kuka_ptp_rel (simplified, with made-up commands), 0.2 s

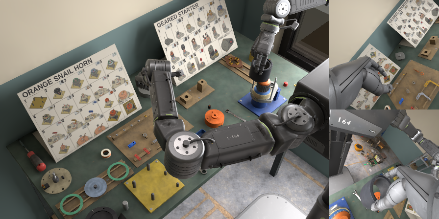R joints 104 48 -96 122 126 -61 -45, 359 -61 287, 0 0 -100, -38 93 0, 68, tips 12 0 105, 21 82 106, 5 80 105, -8 37 47, -19 36 42. L joints 101 74 -95 107 81 -59 22, 534 323 271, 0 0 -100, -97 26 0, 14, tips 13 -21 104, 13 -58 106, 5 -37 62, -8 -34 55, -18 -33 49. Torso joints 769. Base. Camera -176 865 1164, 51 -43 -74, -66 -75 -1

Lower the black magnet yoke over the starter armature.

R: PTP_REL {A1 -1.58, A2 6.33, A3 -1.36, A4 -0.77, A5 -0.12, A6 -2.70, A7 -6.39}
R: GRIP(52.8)
L: PTP_REL {A1 0.07, A2 -0.07, A3 0.04, A4 -0.07, A5 0.08, A6 -0.11, A7 -0.03}
L: GRIP(14.3)
SET_torso({t1 -0.8})
